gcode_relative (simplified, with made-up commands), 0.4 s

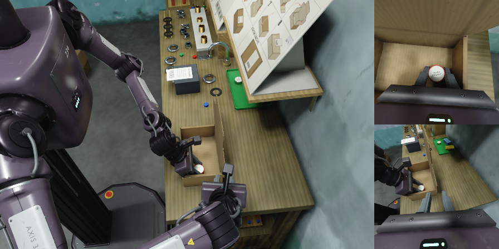R 498 -177 177, 16 76 -63, 98 -20 0, 27. L 433 -45 24, 50 -1 -86, -2 -100 0, 39. Base. Camera 416 -567 916, -1 64 -77, 99 -8 -8

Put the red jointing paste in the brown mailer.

T2 G91 G1 X0.0 Y-0.7 Z-2.8 A0.0 B0.0 C0.1 S47.4
